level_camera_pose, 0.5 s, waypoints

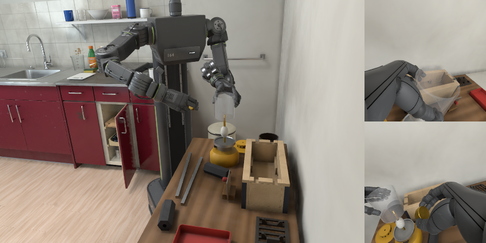R 17 343 1009, 56 62 56, 71 0 -71, 20, tips 11 24 104, 20 56 105, 6 58 105, -9 36 47, -18 35 43. L 149 364 1097, -28 57 -77, -94 1 35, 72, tips 13 1 105, 17 -84 105, 3 -83 105, -10 -78 102, -23 -79 90. Base. Camera 624, -2 37 93, 100 5 0
R504586502556562556571500429020t500500500i500500500m500500500r500500500l500500500 L537591524472557423406501535072t500500500i500500500m500500500r500500500l500500500 B500500500

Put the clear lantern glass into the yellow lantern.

R504586502556561556571500430005t503516495i499492498m499492497l501499500 L537614524471556423406501535058t501476500i500512502m500509500r500503500
